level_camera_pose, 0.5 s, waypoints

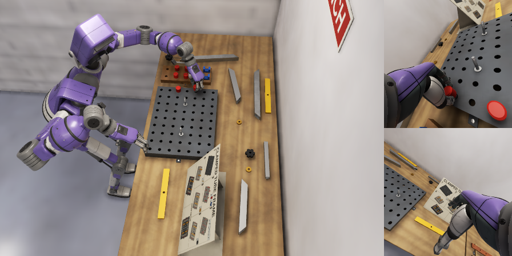R -271 1162 728, 0 100 0, 100 0 -9, 96, tips 15 -12 123, 21 106 124, 4 106 125, -13 107 122. L -15 1447 1285, -1 100 0, -63 -1 77, 21, tips 15 -29 124, 24 -65 125, 5 -65 125, -10 -42 56. Base. Camera 1529, -2 82 57, 100 2 0
R432791432500600500600500491096t500500500i500500500m500500500r500500500 L496862571499600500437499577021t500500500i500500500m500500500r500500500 B500500500

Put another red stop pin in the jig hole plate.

L496865571500600500437499577006t502482494i498509498m500509497r500500501
